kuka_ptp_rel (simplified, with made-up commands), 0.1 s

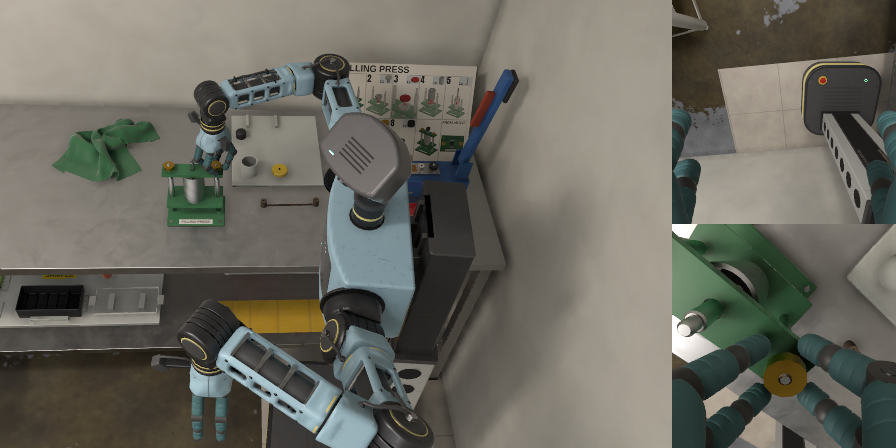R joints 75 85 -74 115 89 -92 163, 400 -378 190, -1 0 -100, -68 -74 0, 16, tips 19 -16 131, 19 17 131, -19 17 131, -19 -17 131. L joints 27 121 2 123 -49 98 -61, 303 341 391, 0 0 -100, -1 -100 0, 112, tips 19 66 131, 19 -66 131, -19 -66 131, -19 66 131. Torso joints 718. Base. Camera 203 808 1450, -7 -63 -78, -99 -1 10

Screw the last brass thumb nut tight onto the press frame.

R: PTP_REL {A1 -0.26, A2 0.01, A3 0.49, A4 0.11, A5 0.01, A6 -0.26, A7 -12.38}
R: GRIP(15.5)
